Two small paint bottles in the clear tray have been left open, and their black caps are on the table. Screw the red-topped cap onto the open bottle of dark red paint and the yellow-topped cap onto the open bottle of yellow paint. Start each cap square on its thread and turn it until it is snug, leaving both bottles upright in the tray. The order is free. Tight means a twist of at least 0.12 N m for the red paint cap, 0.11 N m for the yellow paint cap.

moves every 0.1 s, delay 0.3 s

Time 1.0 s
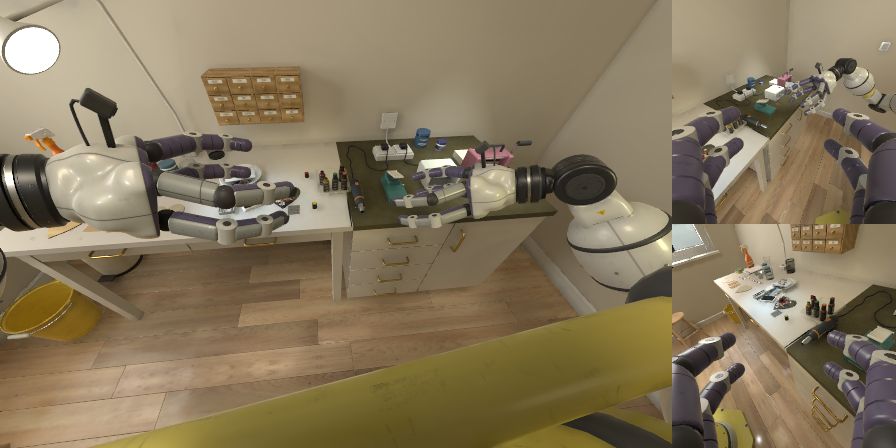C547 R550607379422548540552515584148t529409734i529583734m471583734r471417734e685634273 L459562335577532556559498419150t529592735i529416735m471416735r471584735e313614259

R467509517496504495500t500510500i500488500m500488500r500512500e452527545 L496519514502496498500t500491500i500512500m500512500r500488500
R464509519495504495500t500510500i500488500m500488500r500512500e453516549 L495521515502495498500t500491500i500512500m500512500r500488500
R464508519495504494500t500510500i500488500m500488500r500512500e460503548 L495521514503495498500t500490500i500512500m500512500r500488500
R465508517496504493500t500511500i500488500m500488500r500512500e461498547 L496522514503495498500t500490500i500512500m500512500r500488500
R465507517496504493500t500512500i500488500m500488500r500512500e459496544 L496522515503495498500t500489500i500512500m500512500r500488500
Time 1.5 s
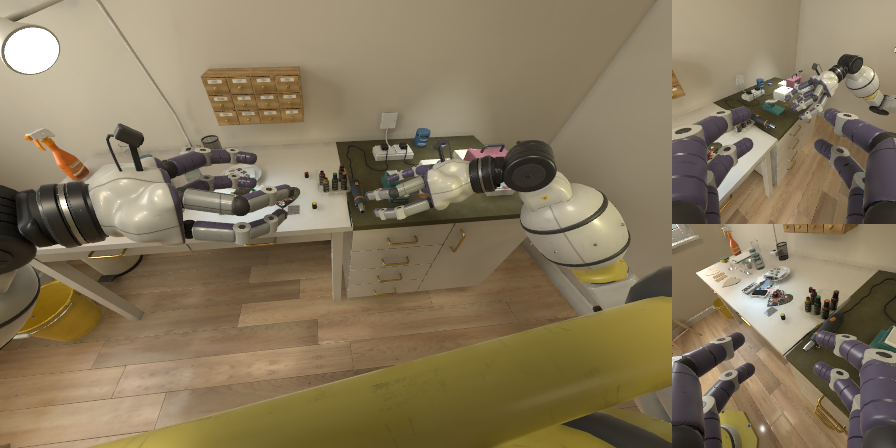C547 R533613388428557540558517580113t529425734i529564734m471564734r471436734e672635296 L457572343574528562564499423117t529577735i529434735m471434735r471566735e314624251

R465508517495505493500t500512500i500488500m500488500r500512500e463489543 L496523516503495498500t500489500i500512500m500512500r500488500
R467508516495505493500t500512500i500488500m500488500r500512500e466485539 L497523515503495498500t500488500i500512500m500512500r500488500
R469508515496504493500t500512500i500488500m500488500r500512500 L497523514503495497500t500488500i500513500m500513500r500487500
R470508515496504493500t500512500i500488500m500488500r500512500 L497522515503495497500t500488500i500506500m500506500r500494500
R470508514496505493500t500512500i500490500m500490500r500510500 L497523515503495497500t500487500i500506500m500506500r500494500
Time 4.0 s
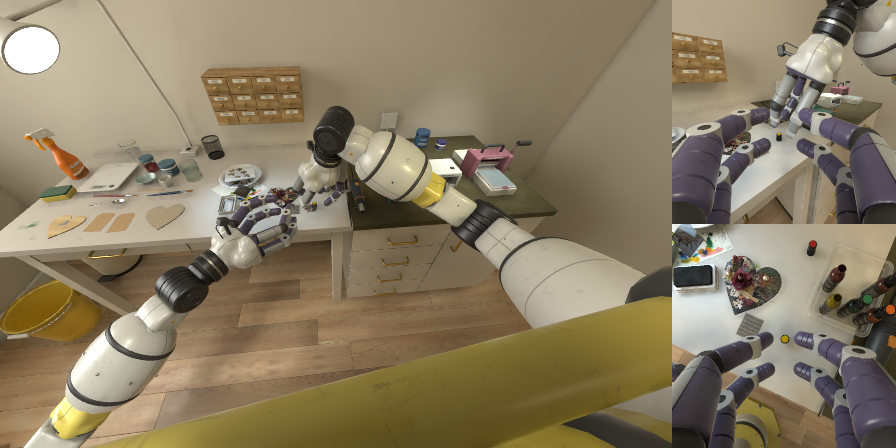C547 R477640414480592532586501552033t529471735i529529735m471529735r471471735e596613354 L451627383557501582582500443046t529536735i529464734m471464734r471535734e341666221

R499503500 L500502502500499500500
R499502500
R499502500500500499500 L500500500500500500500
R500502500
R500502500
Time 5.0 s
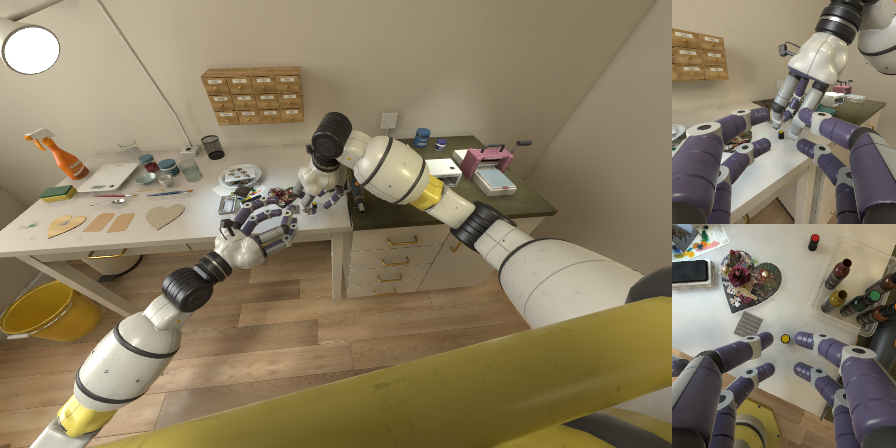C547 R477643414481593532586500552033t529471735i529529735m471529735r471471735e595614353 L451630385556500583583500444046t529536735i529464734m471464734r471535734e343667221

R499503502492500496500e488483508
R499503503489500493500e484470513
R500502504487501492500e480463515
R499501503486501492500e476462514
R499502504486500492500e475465511
R499505503489500494500e478472508
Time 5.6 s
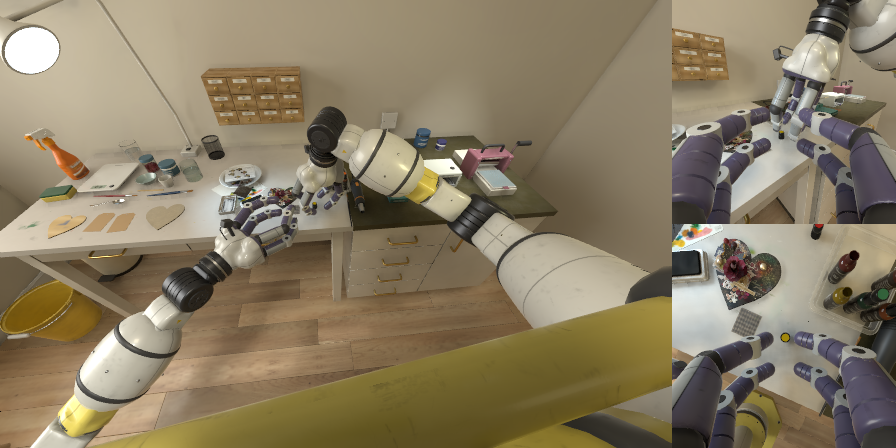C547 R477645414486596523586500551033t529471735i529529735m471529735r471471735e591608356 L451630385556500583583500444046t529536735i529464734m471464734r471535734e343667221

R499508502493500496500e485484504 L499500500
R500510501497500498500e494492502
R500511501t500506500i500495500m500495500r500505500e502497501
R500508500e505500500
R500505500t500506500i500495500m500495500r500505500
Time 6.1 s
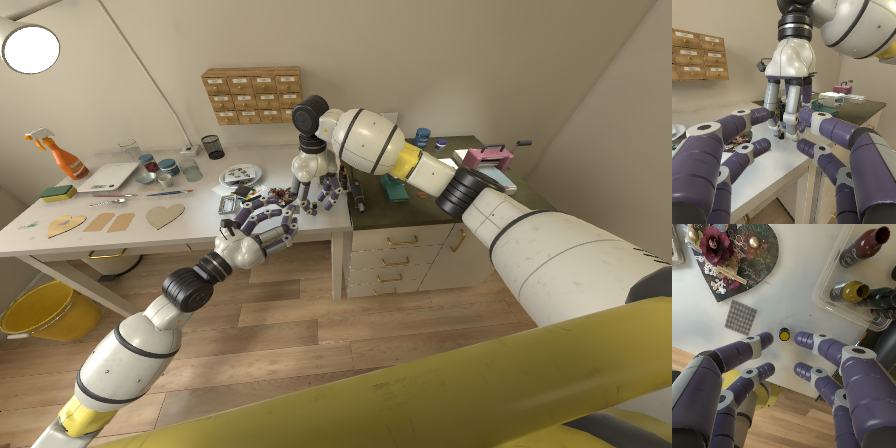C547 R477648414500600500586500551033t529471735i529529735m471529735r471471735e579592361 L451630385556500583583500444046t529536735i529464734m471464734r471535734e343667221

R500502500t500505500i500495500m500495500r500505500
Rt500505500i500495500m500495500r500505500
Rt500506500i500495500m500495500r500505500
Rt500500499i500500499m500495500r500505500
Ri500500499m500495500r500505500
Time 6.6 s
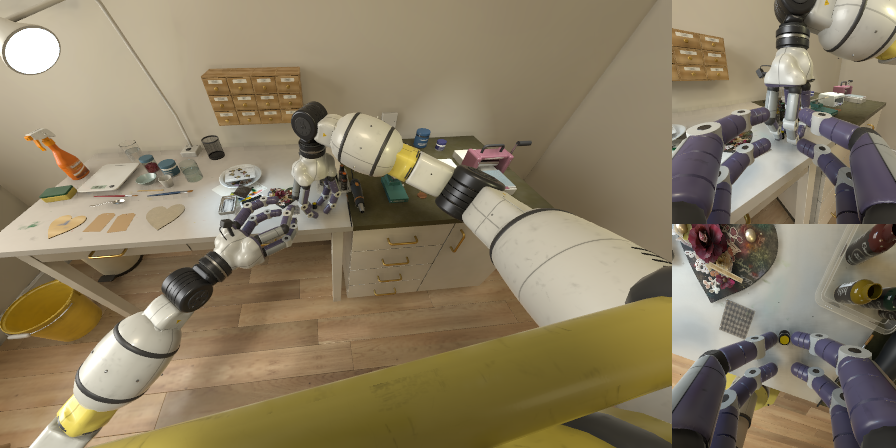C547 R477652415500600500586500551019t529479735i529524735m471524735r471477735e579591361 L451630385556500583583500444046t529536735i529464734m471464734r471535734e343666221

Rm500495500r500505500
Rm500495500r500505500
Rm500495500r500505500
Rm500495500r500505500
Rt500504499i500494498m500495498r500505498
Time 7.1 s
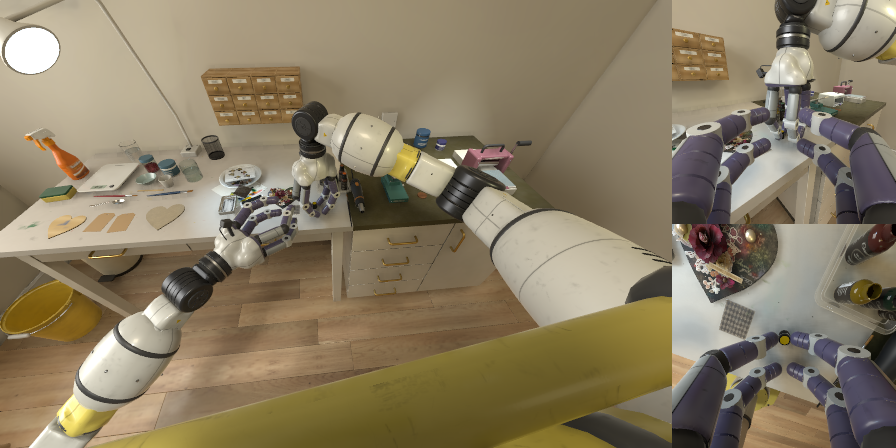C547 R477652415500600500586500551018t529479734i529523735m471516735r471485735e580591361 L451630385556500583583500444046t529536735i529464734m471464734r471535734e343666221

Rt500511496i500483494m500485492r500515492
Rt500518492i500473488m500475486r500525486
R500499500t500519492i500472488m500474486r500527486
R500491500t500519492m500474487e502488503
R500481500500502500500e505477505
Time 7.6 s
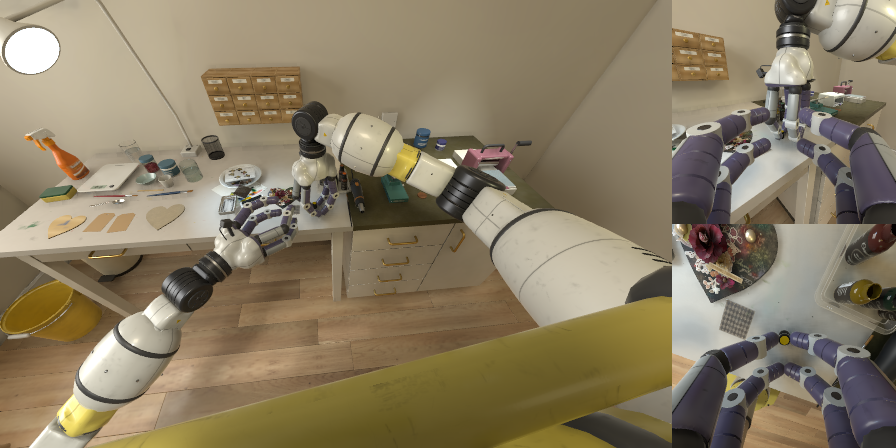C547 R477652415500600500586500551015t529481734i529521734m471511734r471490734e580591361 L451630385556500583583500444046t529536735i529464734m471464734r471535734e343666221

R500470501503509502500e508478505
R500465502505518504500
R501468506508526507500
R502477510510530509500
R504486515510532511500
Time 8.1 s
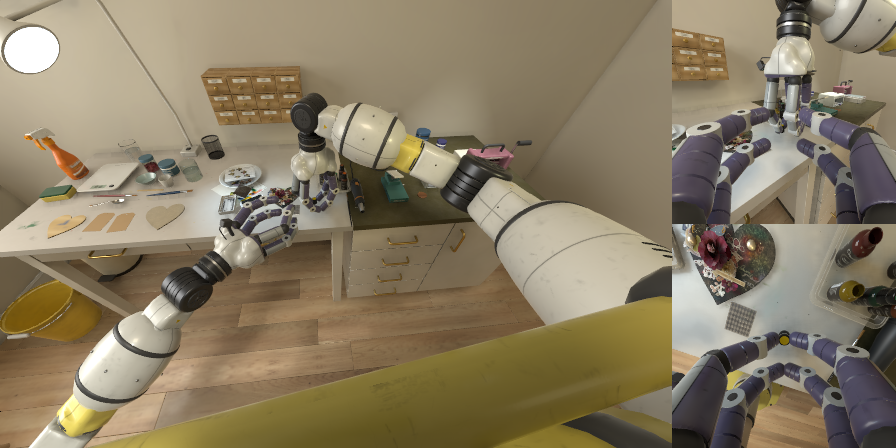C547 R477644415499600502589500546013t530482734i529520733m471510733r471491733e582584363 L451630385556500583583500444046t529536735i529464734m471464734r471535734e343666221

R506490520509532512500
R507494523507528512500
R508499523504523511500
R507502521502518508500
R506503518501512505500
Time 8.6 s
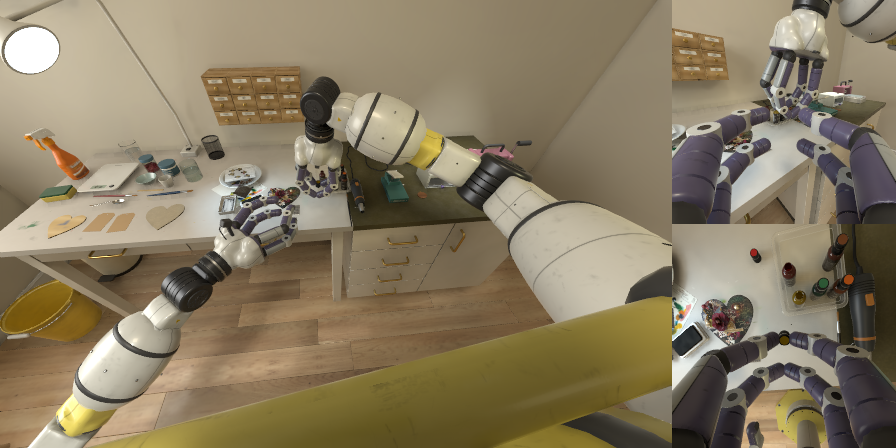C547 R478632423489597524599513492013t530482734i529520733m471510733r471491733e592585363 L451630385556500583583500444046t529536735i529464734m471464734r471535734e342666221

R504502510500506502500e500505499
Re500505499
hold
hold
R501502506499500499500
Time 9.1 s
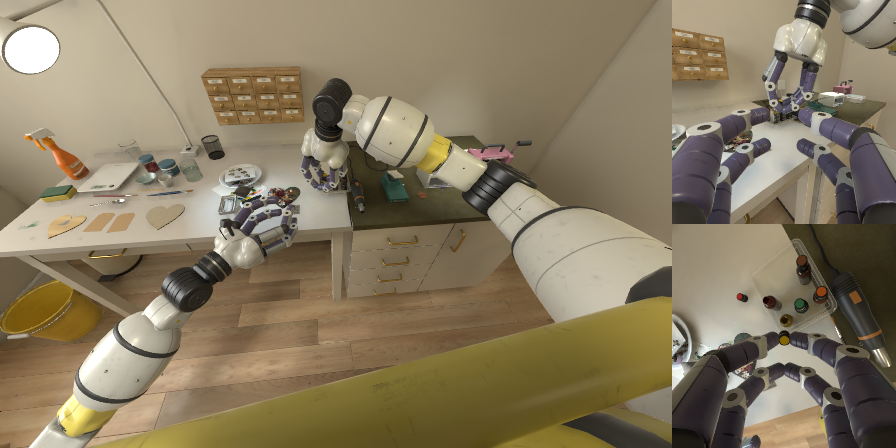C547 R481632433485594530590526464013t530482734i529520733m471510733r471491733e596588362 L451630385556500583583500444046t529536735i529464734m471464734r471535734e343666221

R502503513497500498500
R502503516496500498500
R501503514497500498500
R501504508498500498500
R500505504499500499500
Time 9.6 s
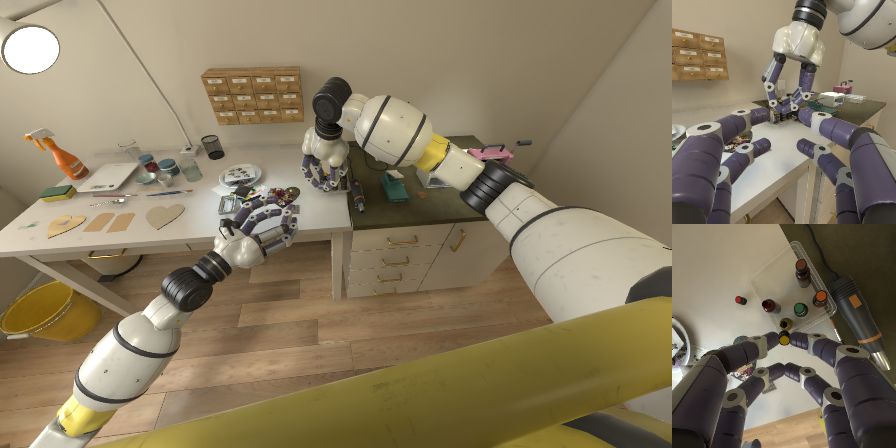C547 R481632435486595528590524464013t530482734i529520733m471510733r471491733e594588362 L451630385556500583583500444046t529536735i529464734m471464734r471535734e343667221

R500505501
R500503500
R500502500
R499502500
R499501501
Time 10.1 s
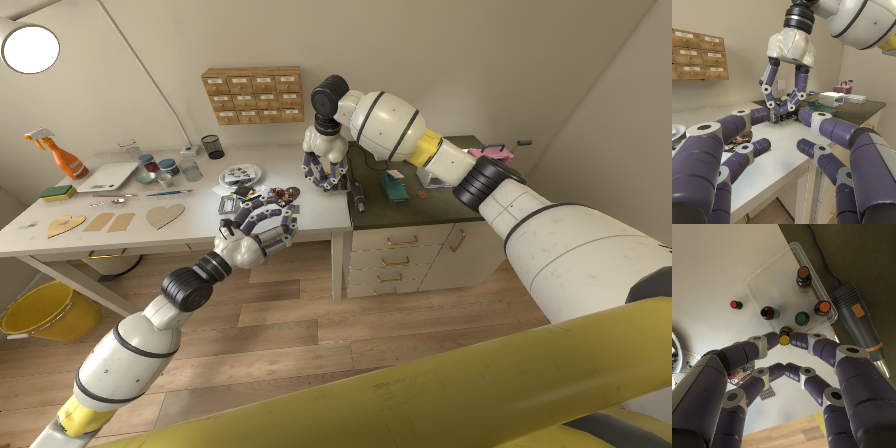C547 R482635439489597523591520463013t530482734i529520733m471510733r471491733e590586363 L451630385556500583583500444046t529536735i529464734m471464734r471535734e343667221

R499501502
R499501502
hold
R500502501
R500502501499500499500
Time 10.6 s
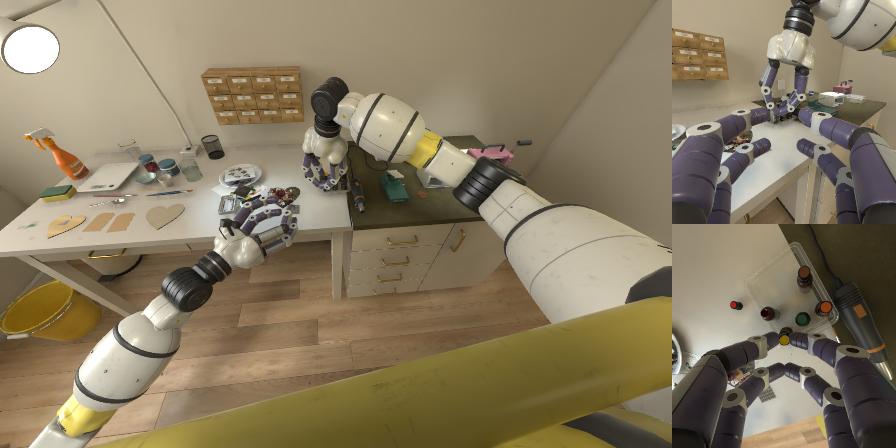C547 R482636440489596524591520463013t530482734i529520733m471510733r471491733e590587363 L451630385556500583583500444046t529536735i529464734m471464734r471535734e343666221

R499501502494500497500
R498499503489500494500
R497498505485500493500
R497498504486500493500
R499500502491500495500
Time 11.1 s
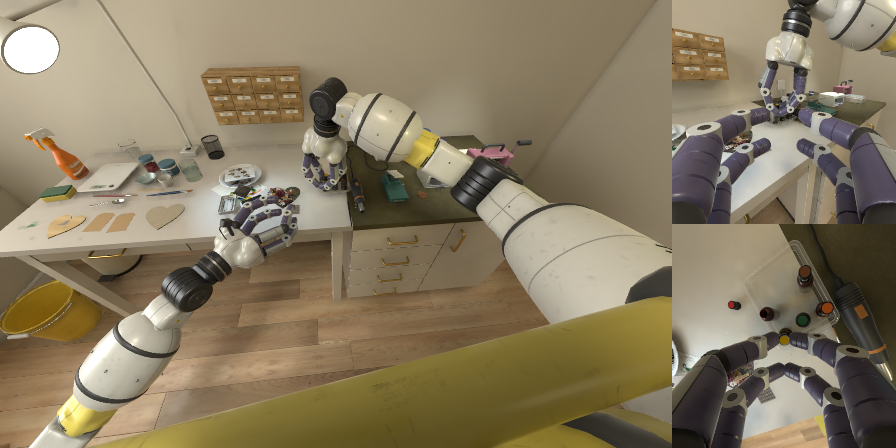C547 R481637440490597521591517462013t530482734i529520733m471510733r471491733e586585363 L451630385556500583583500444046t529536735i529464734m471464734r471535734e343667221

R499502501498501497500
R501502500501501498500
hold
hold
hold
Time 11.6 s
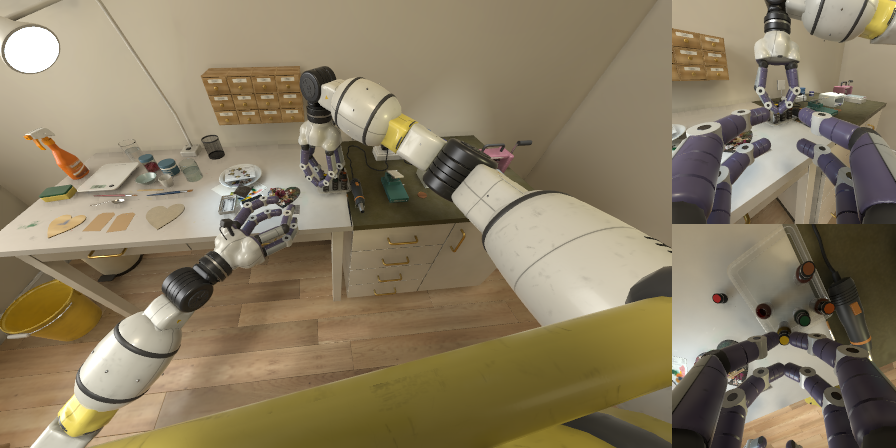C547 R481636441499600500592501461013t530482734i529520733m471510733r471491733e567575363 L451630385556500583583500444046t529536735i529464734m471464734r471535734e343667221

R500502501
R500503501
R500504501500501500500
R499505501500507500500
R498504502499515500500
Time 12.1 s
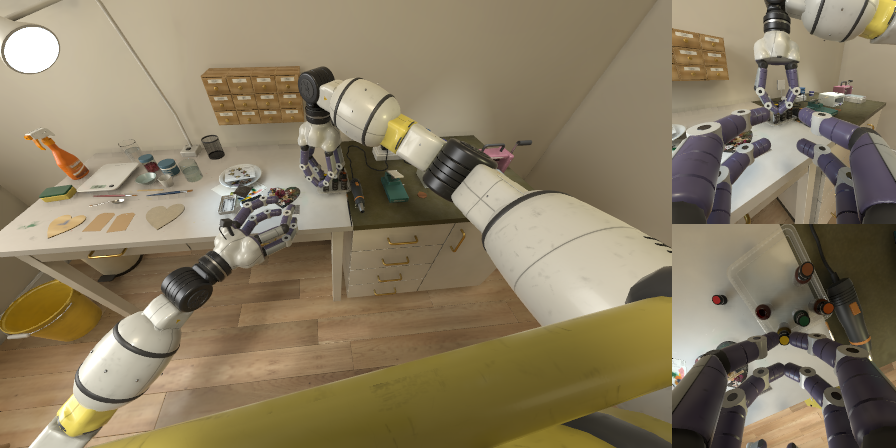C547 R481636441500600501592500460013t530482734i529520733m471510733r471491733e567576363 L451630385556500583583500444046t529536735i529464734m471464734r471535734e343666221

R496504504499523500500
R494504505500529500500
R494505506500534500500
R495505508500537500500
R496504509500538501500
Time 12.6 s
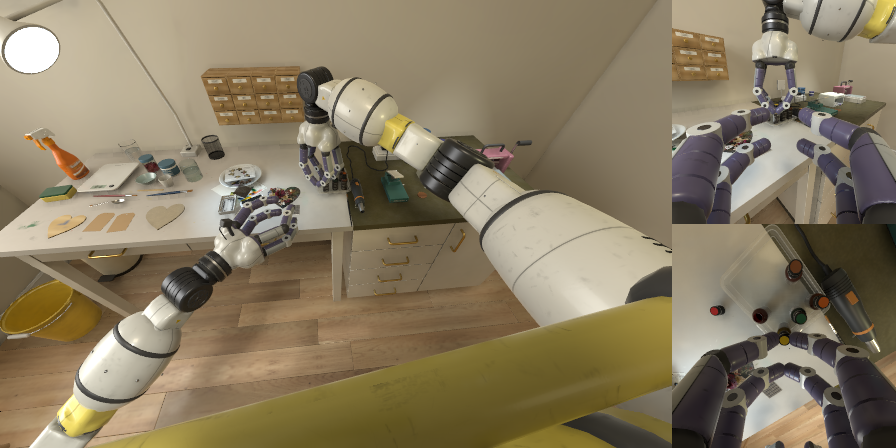C547 R480636442500600501582500442013t530482734i529520733m471510733r471491733e564575363 L451630385556500583583500444046t529536735i529464734m471464734r471535734e343667221

R497504509501539500500e486502497
R498505510501538500500
R498505509501537500500
R500504509501533500500
R501504508501529500500
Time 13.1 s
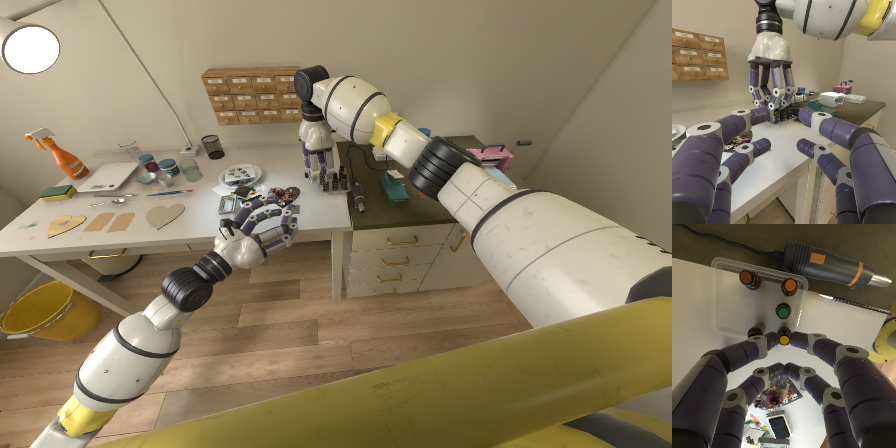C547 R477636446501600500526500404013t530482734i529520733m471510733r471491733e555573361 L451630385556500583583500444046t529536735i529464734m471464734r471535734e343667221

R502504506501523501500
R502504505501518501500
R501504503501510500500
R499504501500503500500
R500504501
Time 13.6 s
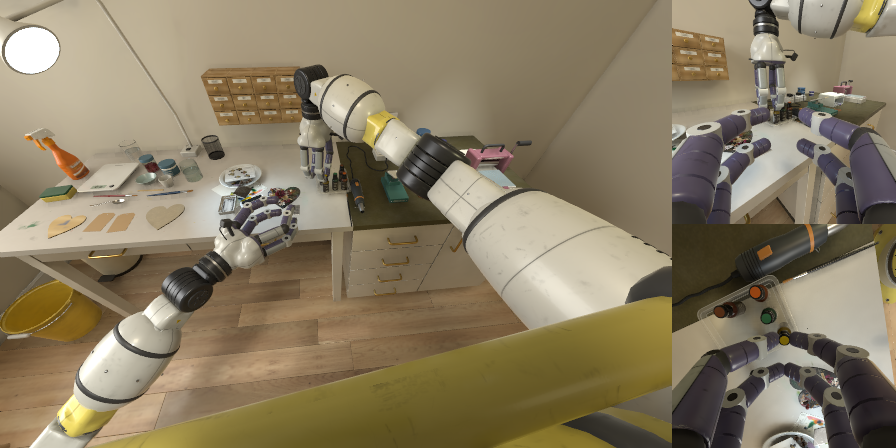C547 R477637450501600500469500405013t530482734i529520733m471510733r471491733e550571359 L451630385556500583583500444046t529536735i529464734m471464734r471535734e343667221

R501504501501500501500
R500504501
hold
hold
R500492500
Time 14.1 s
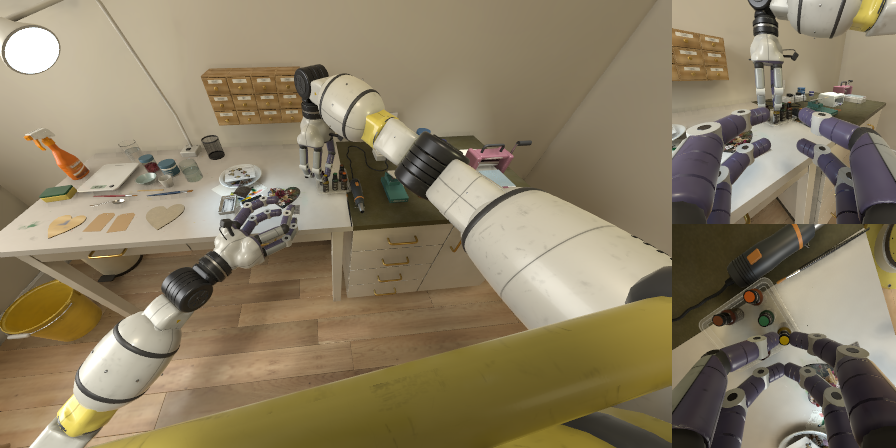C547 R477637450501600500460500408013t530482734i529520733m471510733r471491733e549571359 L451630385556500583583500444046t529536735i529464734m471464734r471535734e343667221

R500480499500496501500
R499467494500479501500
R498462487500462500500
R499466484500454500500
R501472482499451500500e514495504
